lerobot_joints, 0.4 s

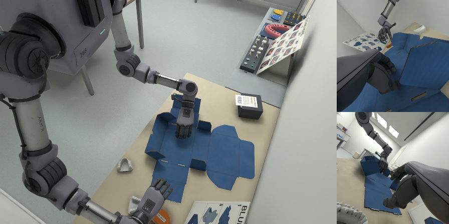R joints 1 27 71 107 -81 -104, 380 -246 69, 16 63 -76, 19 74 65, 56, tips 15 11 125, 24 82 125, 5 82 125, -14 82 122, -35 82 109. L joints 3 -4 83 51 -83 -90, 386 71 22, 2 -31 -95, -9 95 -31, 25, tips 15 -28 123, 22 -67 125, 5 -67 125, -13 -68 121, -33 -69 110. Torso joints 651. Base. Camera 479 -512 944, -16 59 -79, 96 29 3
{"right_j1.pos": 1.2, "right_j2.pos": 27.3, "right_j3.pos": 71.2, "right_j4.pos": 107.5, "right_j5.pos": -81.4, "right_j6.pos": -104.0, "right_grip.pos": 58, "right_thumb_x.pos": 15.4, "right_thumb_y.pos": 11.1, "right_thumb_z.pos": 124.8, "right_index_x.pos": 23.7, "right_index_y.pos": 82.2, "right_index_z.pos": 125.4, "right_middle_x.pos": 5.0, "right_middle_y.pos": 81.6, "right_middle_z.pos": 125.2, "right_ring_x.pos": -13.9, "right_ring_y.pos": 81.6, "right_ring_z.pos": 121.8, "right_little_x.pos": -35.5, "right_little_y.pos": 82.4, "right_little_z.pos": 109.3, "left_j1.pos": 2.5, "left_j2.pos": -3.8, "left_j3.pos": 82.8, "left_j4.pos": 51.4, "left_j5.pos": -82.7, "left_j6.pos": -89.9, "left_grip.pos": 26, "left_thumb_x.pos": 15.5, "left_thumb_y.pos": -27.8, "left_thumb_z.pos": 122.6, "left_index_x.pos": 22.3, "left_index_y.pos": -67.3, "left_index_z.pos": 125.5, "left_middle_x.pos": 5.0, "left_middle_y.pos": -67.3, "left_middle_z.pos": 125.2, "left_ring_x.pos": -12.7, "left_ring_y.pos": -68.1, "left_ring_z.pos": 121.4, "left_little_x.pos": -32.7, "left_little_y.pos": -69.0, "left_little_z.pos": 109.5, "t1.pos": 650.7, "forward.pos": 0.0, "left.pos": 0.0, "turn_left.pos": 0.0}

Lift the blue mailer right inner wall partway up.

{"right_j1.pos": 5.9, "right_j2.pos": 24.5, "right_j3.pos": 59.1, "right_j4.pos": 104.6, "right_j5.pos": -84.2, "right_j6.pos": -111.4, "right_grip.pos": 58, "right_thumb_x.pos": 15.4, "right_thumb_y.pos": 11.3, "right_thumb_z.pos": 124.8, "right_index_x.pos": 24.1, "right_index_y.pos": 82.1, "right_index_z.pos": 125.4, "right_middle_x.pos": 5.0, "right_middle_y.pos": 81.7, "right_middle_z.pos": 125.2, "right_ring_x.pos": -13.4, "right_ring_y.pos": 81.8, "right_ring_z.pos": 121.8, "right_little_x.pos": -35.5, "right_little_y.pos": 82.5, "right_little_z.pos": 109.3, "left_j1.pos": 2.9, "left_j2.pos": -3.2, "left_j3.pos": 80.7, "left_j4.pos": 52.4, "left_j5.pos": -81.6, "left_j6.pos": -91.8, "left_grip.pos": 55, "left_thumb_x.pos": 5.8, "left_thumb_y.pos": 0.4, "left_thumb_z.pos": 123.3, "left_index_x.pos": 22.1, "left_index_y.pos": -67.4, "left_index_z.pos": 125.5, "left_middle_x.pos": 5.0, "left_middle_y.pos": -67.9, "left_middle_z.pos": 125.7, "left_ring_x.pos": -13.1, "left_ring_y.pos": -68.0, "left_ring_z.pos": 121.5, "left_little_x.pos": -32.3, "left_little_y.pos": -68.9, "left_little_z.pos": 109.5, "t1.pos": 649.9, "forward.pos": 0.1, "left.pos": -0.1, "turn_left.pos": 0.0}
